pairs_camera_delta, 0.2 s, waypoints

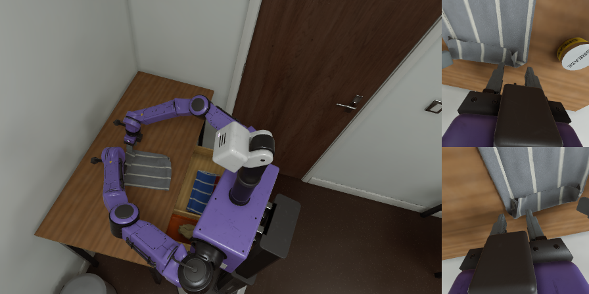R -463 -1 1362, -29 59 75, -18 74 -65, 44. L -498 131 1267, -25 44 86, -23 83 -50, 46. Base. Camera 1365, 14 -56 -82

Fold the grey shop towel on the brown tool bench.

R: position x=+8 y=-15 z=-10 rotation rx=+1.8 ry=-1.2 rz=-3.3 grip=+3 | L: position x=+4 y=-3 z=-19 rotation rx=-0.6 ry=-2.0 rz=-3.9 grip=+1 | base forward=+0 left=+0 turn_left=+0.0
